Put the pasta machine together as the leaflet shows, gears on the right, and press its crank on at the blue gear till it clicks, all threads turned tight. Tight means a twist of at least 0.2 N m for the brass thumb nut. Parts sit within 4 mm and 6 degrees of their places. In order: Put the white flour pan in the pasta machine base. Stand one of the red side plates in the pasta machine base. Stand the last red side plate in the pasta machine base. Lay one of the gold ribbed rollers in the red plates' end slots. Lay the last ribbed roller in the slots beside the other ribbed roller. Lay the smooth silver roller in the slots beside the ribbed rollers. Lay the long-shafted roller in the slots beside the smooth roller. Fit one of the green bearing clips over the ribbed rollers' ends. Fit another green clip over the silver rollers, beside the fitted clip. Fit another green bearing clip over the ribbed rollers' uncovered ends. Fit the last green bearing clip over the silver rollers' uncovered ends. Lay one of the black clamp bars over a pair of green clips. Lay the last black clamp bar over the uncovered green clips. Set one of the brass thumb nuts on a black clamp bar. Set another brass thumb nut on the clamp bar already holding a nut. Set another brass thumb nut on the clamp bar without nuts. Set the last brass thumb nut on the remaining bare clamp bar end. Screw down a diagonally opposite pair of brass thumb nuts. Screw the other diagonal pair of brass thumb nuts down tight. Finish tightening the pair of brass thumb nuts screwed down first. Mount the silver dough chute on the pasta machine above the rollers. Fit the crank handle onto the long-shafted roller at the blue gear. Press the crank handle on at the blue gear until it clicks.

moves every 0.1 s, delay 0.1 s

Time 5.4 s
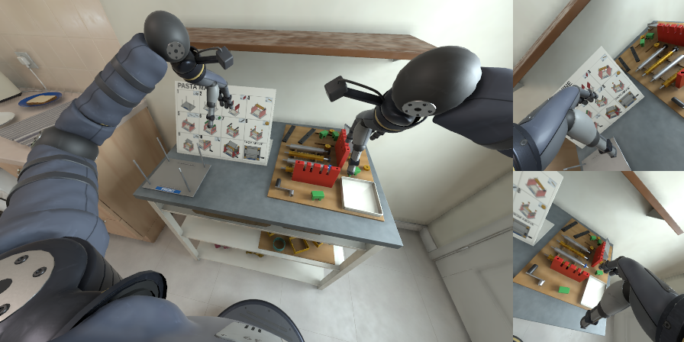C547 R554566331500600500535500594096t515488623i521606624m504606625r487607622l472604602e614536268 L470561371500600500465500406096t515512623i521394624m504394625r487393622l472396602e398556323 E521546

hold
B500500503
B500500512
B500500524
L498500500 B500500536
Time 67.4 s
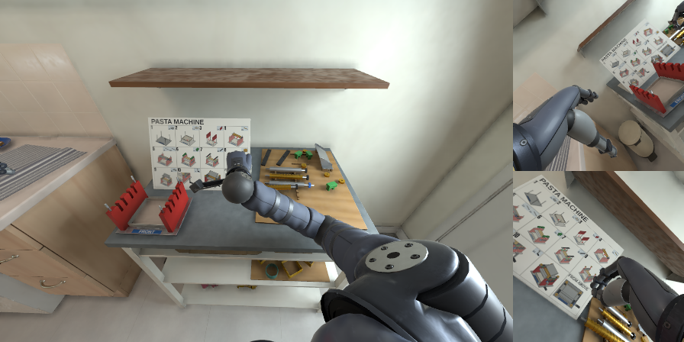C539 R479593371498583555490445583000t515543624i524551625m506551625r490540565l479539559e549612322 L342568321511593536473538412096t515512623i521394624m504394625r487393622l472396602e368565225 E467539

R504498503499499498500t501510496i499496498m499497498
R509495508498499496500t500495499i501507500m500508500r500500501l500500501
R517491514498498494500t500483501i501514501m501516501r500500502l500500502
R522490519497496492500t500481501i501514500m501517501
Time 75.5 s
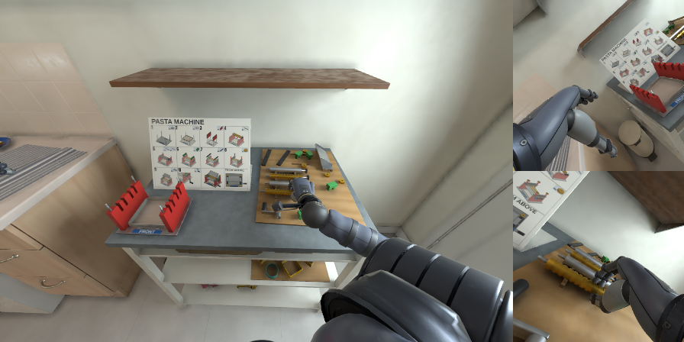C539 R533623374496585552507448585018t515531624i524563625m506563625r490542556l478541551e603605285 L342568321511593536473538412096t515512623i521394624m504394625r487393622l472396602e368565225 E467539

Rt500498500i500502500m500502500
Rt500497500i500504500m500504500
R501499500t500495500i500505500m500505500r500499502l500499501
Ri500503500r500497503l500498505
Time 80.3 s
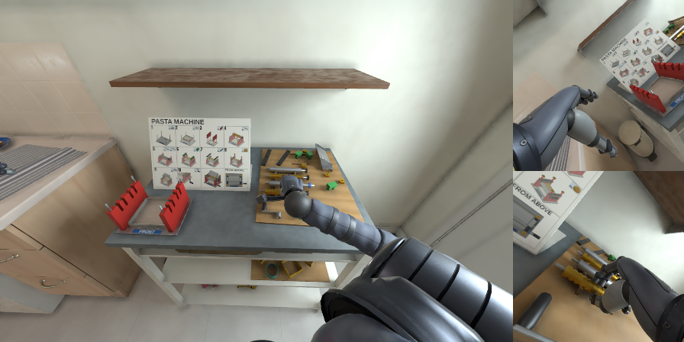C539 R525622374503591542507458591018t515530624i524563626m506564625r490540562l479539556e594607299 L342568321511593536473538412096t515512623i521394624m504394625r487393622l472396602e368565225 E467539

R492473498496500499500i498490497r500500497l500500498
R480470496491500498500
R467468493487500497500t503516495r500501497l500500498
R456469490486497497500
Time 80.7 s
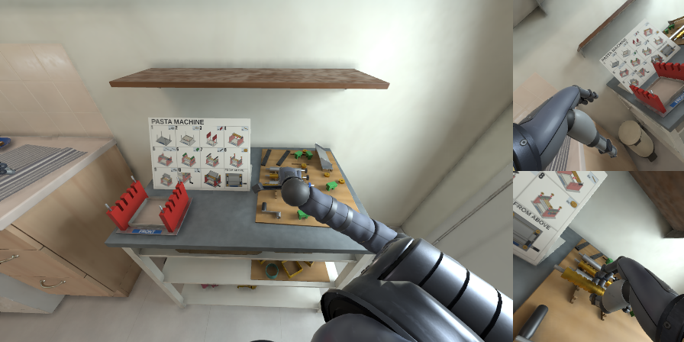C539 R521612373505593536507464593018t514530624i523562626m506564625r491540559l479540554e587607307 L342568321511593536473538412096t515512623i521394624m504394625r487393622l472396602e368565225 E467539

R448473488487494498500e440491546
R442478488491491500500i499490497r499501499l500501499e450483540
R441483488496488502500e455487526
R439490489500486505500e459497513
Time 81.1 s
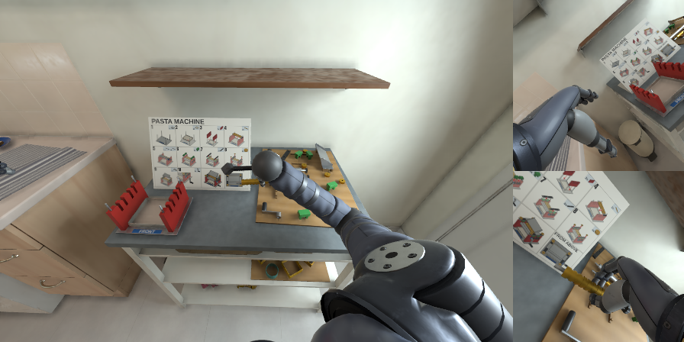C539 R499601368506598519498481598018t515530624i523563626m506563625r490541557l479540552e563604326 L342568321511593536473538411096t515512623i521394624m504394625r487393622l472396602e369565225 E467539

R438495490502484507500r500502499l500501499
R438497490503485508500
R437497491504487508500
R437497490506489507500
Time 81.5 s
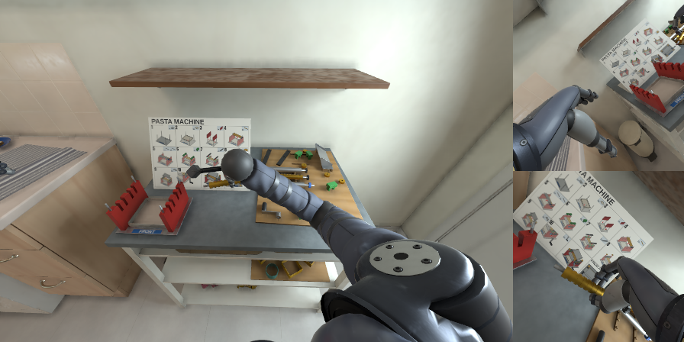C539 R472598363494598520478479595018t515530624i524563626m507563625r490543556l478542551e545604330 L342568321511593536473538412096t515512623i521394624m504394625r487393622l472396602e368565225 E467539

R438495489507493506500
R438492487507498505500e453495496
R437491486509502503500e447490494
R441492487510506501500e445487490
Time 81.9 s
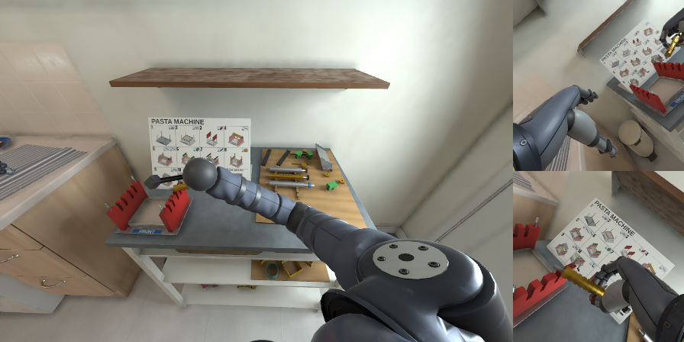C539 R441595358484594529471467590018t515530624i524562626m506563624r490543556l478542551e520602328 L342568321511593536473538412096t515512623i521394624m504394625r487393622l472396602e368565225 E467539

R446494489510510500500e446485487
R453498495510512500500
R460504501510513500500e458482486
R466511508509515500500e465477489
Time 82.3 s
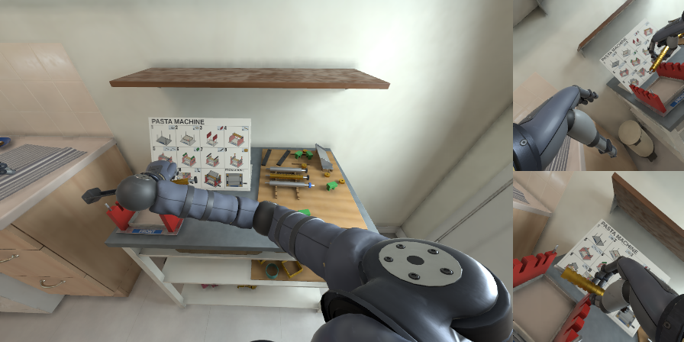C539 R421593355490590543482456588018t515530624i524562626m506563624r490543556l478542551e503597324 L342568321511593536473538412096t515512623i521394624m504394625r487393622l472396602e369565225 E467539

R470516514509515501500e467474489
R478515514508513501500e473477490
R487512511506509501500e480483492
R494507507503505501500e490491495
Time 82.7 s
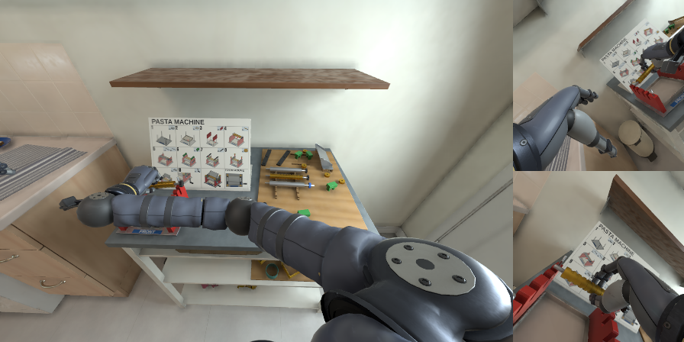C539 R407599361502583556501444583018t515530624i524562626m506563624r490543556l478542551e486585318 L342568321511593536473538412096t515512623i521394624m504394625r487393622l472396602e369565225 E467539

hold
hold
hold
hold
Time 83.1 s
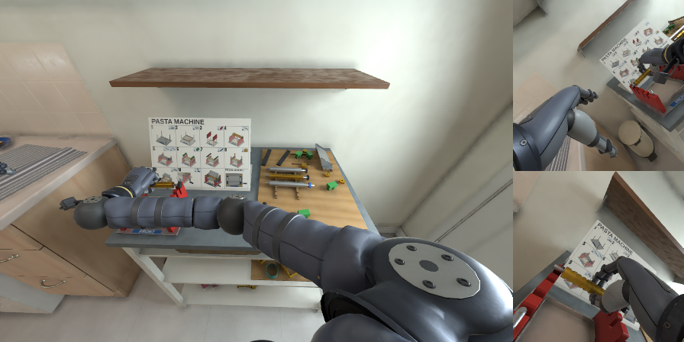C539 R406601362502582558504442582018t515530624i524562626m506563624r490543556l478542551e485584317 L342568321511593536473538412096t515512623i521394624m504394625r487393622l472396602e368565225 E467539

R501501499500501500500
R501502499500502500500e498496500
R501507499500502500500e498494501
R501511499500502500500e498495501
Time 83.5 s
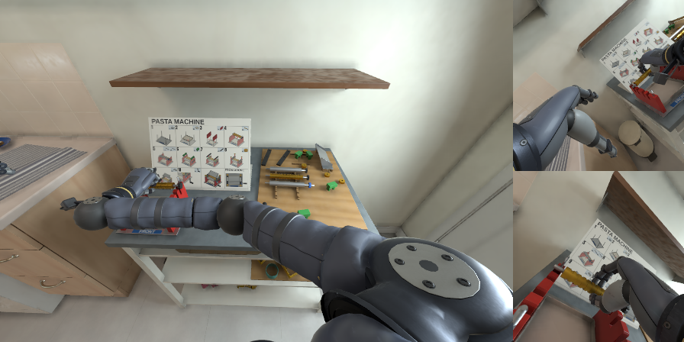C539 R407601362503582557505443582018t515530624i524562626m506563624r490543556l478542551e485583317 L342568321511593536473538412096t515512623i521394624m504394625r487393622l472396602e368565225 E467539

R501517499e499497501
R500518500e499498500
R500514500e499498500
R500509499e499499500
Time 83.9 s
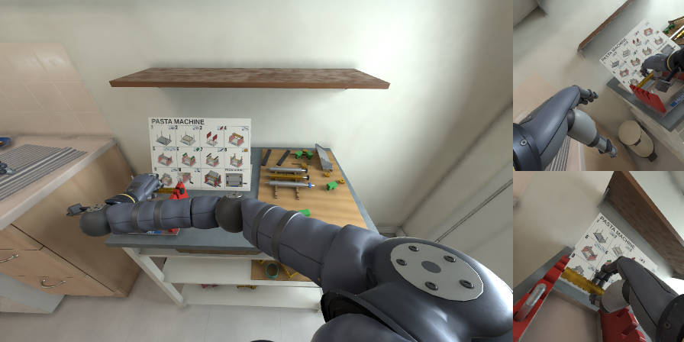C539 R407609362504582557506443582018t515530624i524562626m506563624r490543556l478542551e484582317 L342568321511593536473538412096t515512623i521394624m504394625r487393622l472396602e369565225 E467539

R501503500500500501500e501499502
R501500500
hold
hold
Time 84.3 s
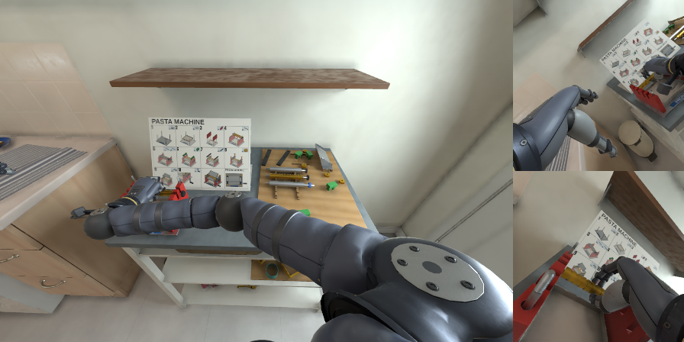C539 R407611362504582557507442582018t515530624i524562626m506563624r490543556l478542551e484582318 L342568321511593536473538412096t515512623i521394624m504394625r487393622l472396602e368565225 E467539

hold
Rt501508498i499495499m500497499
Rt500499500i500499500m500499500e501497502
Rt500498500i500501500m500501500
Rt500497500i500502500m500503500e499494502
R500499500t500497500i500504500m500504500
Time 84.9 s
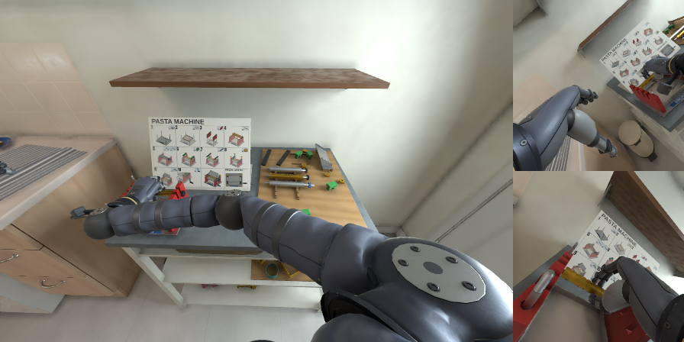C539 R407610362504582557507442582021t515528624i524564626m507564625r490543556l478542551e484581318 L342568321511593536473538412096t515512623i521394624m504394625r487393622l472396602e368565225 E467539

R500499500t500496500i500507499m500506500r500499502l500499501
Ri500505499m500503500r500496503l501497503
Rt500498500m500502500r500499505l501498505
Rr500499504
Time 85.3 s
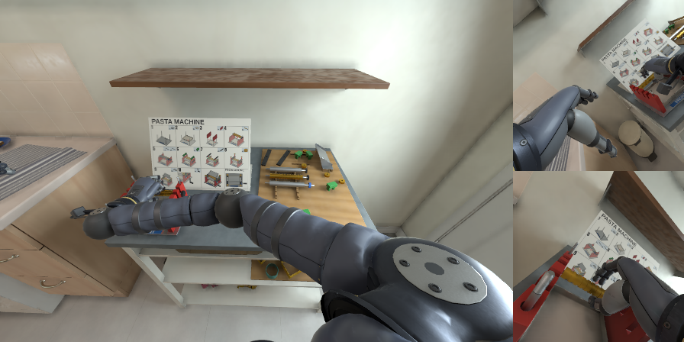C539 R407610362504582557507442582031t515524624i524570625m507570625r490541558l478540552e484579319 L342568321511593536473538412096t515512623i521394624m504394625r487393622l472396602e368565225 E467539

Rl500500502
R500499499r500500502l500500502
R500494496r500500502
R500488492t500501500r500500504l500500503
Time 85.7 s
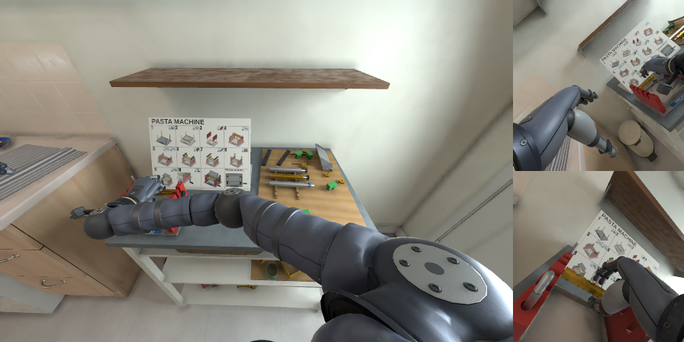C539 R407610362504582557507443582032t515524624i524570625m507570625r490540562l478539556e484579319 L342568321511593536473538412096t515512623i521394624m504394625r487393622l472396602e368565225 E467539

R502483492499499500500t500500501i500499500r500500502e501489507
R504480495496498501500t500500501r500500502e506482514
R512474503491496504500t500499500e518477526
R520470511486493506500t500500499e532477535
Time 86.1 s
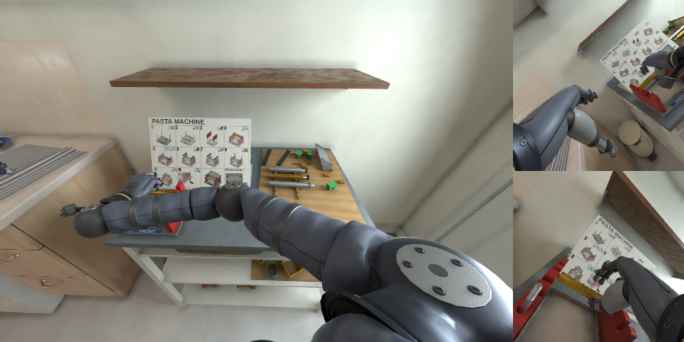C539 R407604359502583555506445583032t515524625i524570625m507570625r490541565l478539559e485575322 L342568321511593536473538412096t515512623i521394624m504394625r487393622l472396602e369565225 E467539

R531468518483492506500e546483538
R540470521481492507500e552491535
R548476522481493507500e559496531
R555483522483495506500e563501525
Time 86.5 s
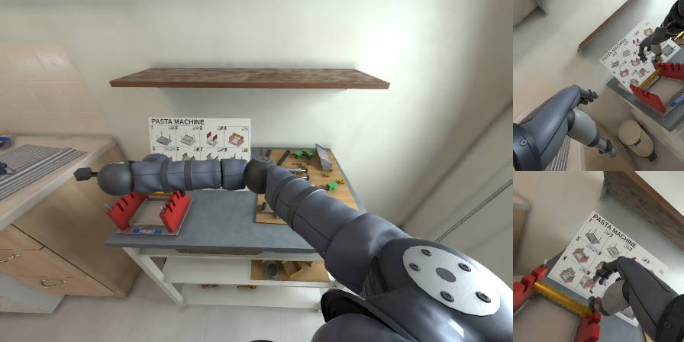C539 R419591364489593534500466594031t515524624i524569625m507570625r490540566l478539559e503568337 L342568321512593536473538412096t515512623i521394624m504394625r487393622l472396602e368565225 E467539

R560491520485497504500e563505518
R561497519487499503500e562505512
R562502517489500502500
R562506516490501501500
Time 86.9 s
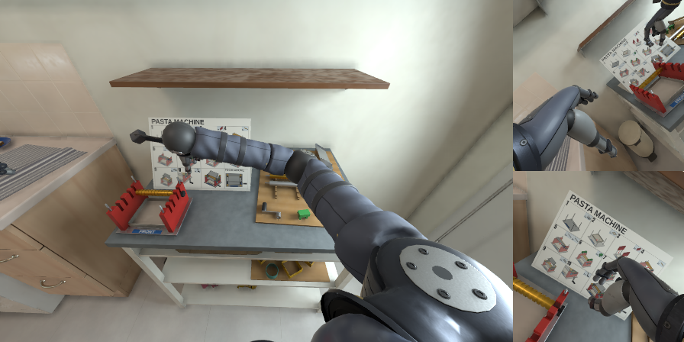C539 R444587372480597511497488599031t515524624i524569625m507570625r490540566l478539559e531569346 L342568321512593536473538412096t515512623i521394624m504394625r487393622l472396602e368565225 E467539

R561510515492502500500
R561512515493503498500
R560514515494503497500e554498490
R559516516496503497500e552495487
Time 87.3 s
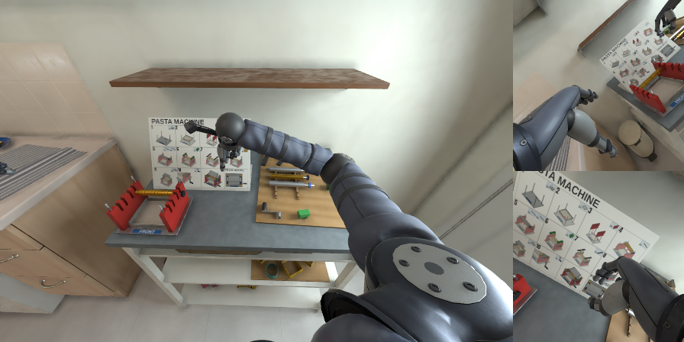C539 R471591378480598500499500600031t515524624i524569625m507570625r490540566l478539559e556572344 L342568321512593536473538412096t515512623i521394624m504394625r487393622l472396602e368565225 E467539

R558518516497503497500e547498484
R557519517498503496500e542500482
R556521518499502495500
R554523520500502494500
